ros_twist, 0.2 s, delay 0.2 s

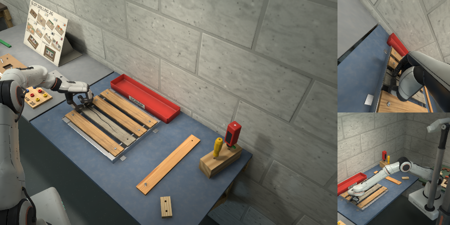R 445 601 900, 11 -28 -95, 99 11 8, 0, tips 24 52 155, 26 77 157, 10 62 97, -14 57 87, -30 57 79. Base. Camera 251 -463 1875, 39 59 -71, 84 -54 2

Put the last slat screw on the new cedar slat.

twist: {linear: {x: 0.003, y: -0.001, z: 0.034}, angular: {x: 0.00, y: 0.00, z: 0.00}}
gripper: {position: 0.001}
thumb: {thumb_x: 0.000, thumb_y: 0.000, thumb_z: 0.000}
index: {index_x: 0.000, index_y: 0.000, index_z: 0.000}
middle: {middle_x: 0.000, middle_y: 0.002, middle_z: -0.005}
ring: {ring_x: -0.002, ring_y: 0.005, ring_z: -0.004}
little: {little_x: -0.002, little_y: 0.003, little_z: -0.005}
cmd_vel: {linear: {x: 0.000, y: 0.000}, angular: {z: 0.00}}
